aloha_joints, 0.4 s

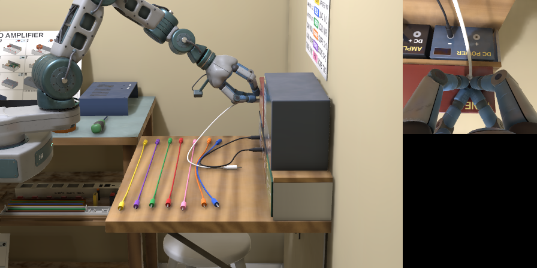R joints -21 -11 23 110 23 -2 -27, 749 230 149, 80 3 -60, 39 74 55, 8, tips 0 -16 154, 14 0 155, 0 11 153, -11 0 153. Torso joints 552. Base. Camera 671 -1696 604, -4 96 -29, 100 4 -2
[-0.358, -0.187, 0.397, 1.922, 0.401, -0.031, -0.470, 0.05, 0.000, -0.016, 0.154, 0.014, 0.000, 0.155, 0.000, 0.011, 0.153, -0.011, 0.000, 0.153, 0.552, 0.000, 0.000, 0.000]

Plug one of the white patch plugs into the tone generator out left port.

[-0.365, -0.195, 0.332, 1.970, 0.412, -0.014, -0.468, 0.21, 0.000, -0.025, 0.158, 0.026, 0.000, 0.158, 0.000, 0.027, 0.159, -0.029, 0.000, 0.159, 0.552, 0.000, 0.000, 0.000]
